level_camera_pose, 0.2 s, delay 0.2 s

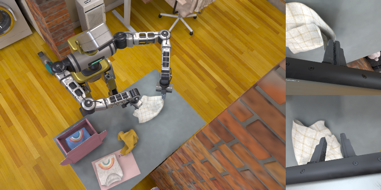R 58 1477 593, 2 100 0, -78 2 62, 33. L 269 1435 655, 10 94 -31, 98 -15 -16, 3. Base. Camera 1546, 8 90 42, 100 -8 0
R515869398502600500422502562033 L567859414510594469598485484003 B500500500

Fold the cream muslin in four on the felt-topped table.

R522872401500600500413500550033 L567859414510594469598485484006
